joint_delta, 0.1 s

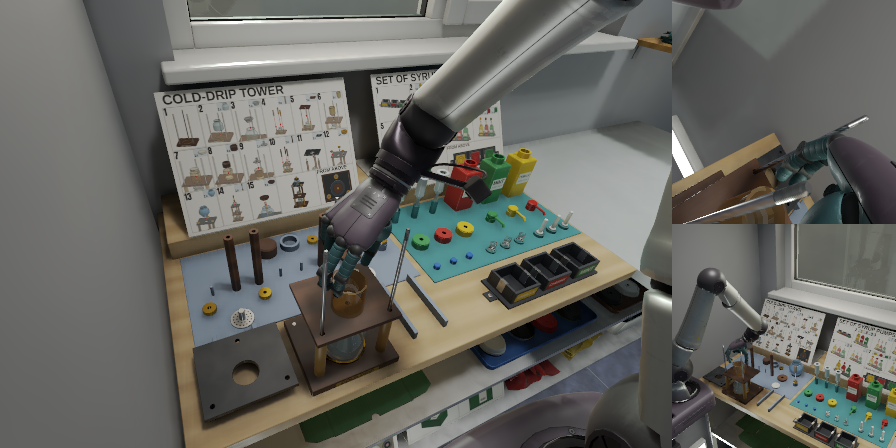R joints 24 30 15 111 32 63 -149, 409 35 1000, 11 9 -99, -43 90 3, 62, tips 15 8 124, 24 85 125, 6 85 125, -10 40 66, -21 39 59. Torso joints 748. Base. Camera 93 226 1383, 69 -36 -63, -41 -91 6

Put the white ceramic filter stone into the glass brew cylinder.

R502486501497499515508501t500499500i500501500m500501500r500500500l500500499 B500500500
